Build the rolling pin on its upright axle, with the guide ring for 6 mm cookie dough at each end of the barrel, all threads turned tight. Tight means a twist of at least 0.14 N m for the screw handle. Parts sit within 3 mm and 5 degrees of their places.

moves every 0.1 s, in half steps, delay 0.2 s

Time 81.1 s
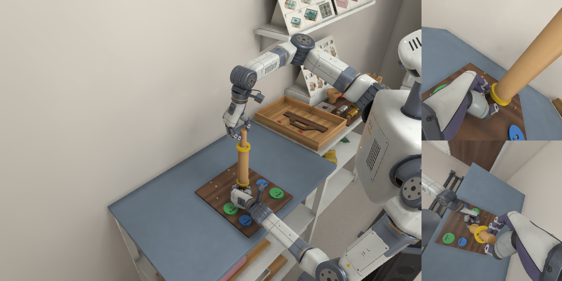C537 R522658470540590517417544465024t515527624i524566625m506567626r490543556l478542550e582601528 L522732468521538590598500478010t515473624i515439625m507455563r490458556l478459551e581704351

R503500509502628499500e508466486
R505500507502628499500e503470484
R507500506500628500500t502512497m499491497e499472481
R508500505500628500500i499496499e499472479
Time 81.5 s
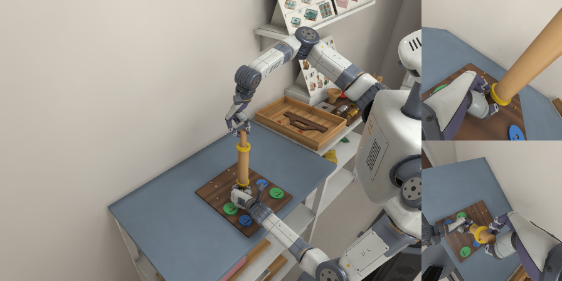C537 R522658471536590475426544551024t515527624i524566625m506567625r490543556l478542550e584593526 L522732468521538590598500478010t515473624i515439625m507455563r490458556l478459551e581704351

R510500503499628498500e495476476
R509500501499622498500t501509498i500497500m500493498e493478475
R506500500499602498500t500503499i500499500m500498499e494484479
R504500499500574500500t500499500i500501500m500501500
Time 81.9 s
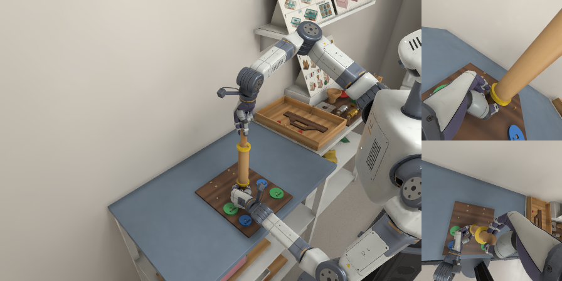C537 R522658471508590457484543589024t515528624i523566625m506567625r490543556l478542550e584589523 L522732468521538590598500478010t515473624i515439625m507455563r490458556l478459551e581703351

R502500499500538500500t500497500i500503500m500503500
Rt501495500i500505500m500505500
hold
Rr500499502l500499502
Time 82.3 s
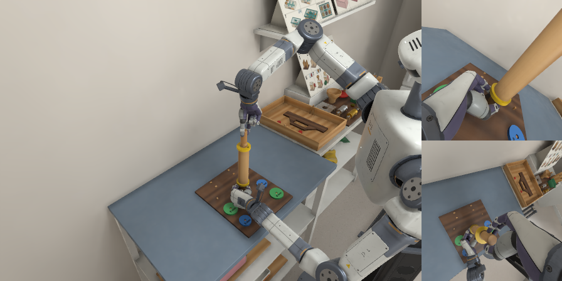C537 R522658471484590460533543584028t515525624i524568625m506569626r490543556l478542550e583586519 L522732468521538590598500478010t515473624i515439625m507455563r490458556l478459551e581704351

Ri500502500r500499504l500499503
R498500501498480501500t500499500r500497505l501498506
R496502501498442501500m501500500r500498506l500500504
R492502501500408500500i500501500r500500504l500500502e504514518
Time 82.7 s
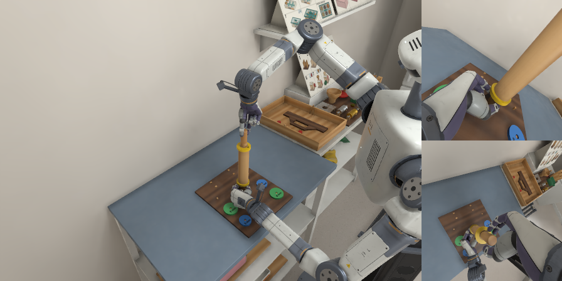C537 R522658471484590460533543584035t515522624i524571625m506573625r490542558l478541552e583586519 L522732468520538590598500478010t515473624i515439625m507455563r490458556l478459551e581704351

R491500499500388500500r500501504l500500502e503518518
R490500497500382500500r500500502e503520520
R492500496500378500500r500500502e501526521
R494500496500378500500r500499501l500500502
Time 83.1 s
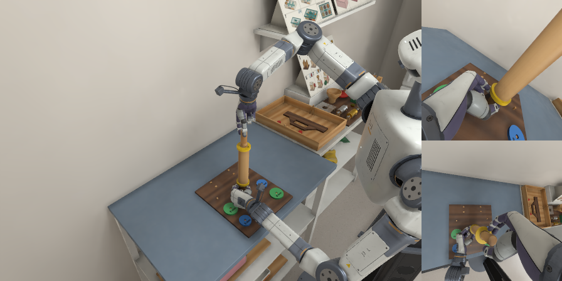C537 R522658471513590458474544586036t515521624i524573625m507572625r490541564l478540557e584590524 L522732468520538590598500478010t515473624i515439625m507455563r490458556l478459551e581704351

R495500493500376500500e497528516
R497500491500376500500l501500501e495524510
R497500491500376500500l501499501e492526507
R499500492500376500500e489530506
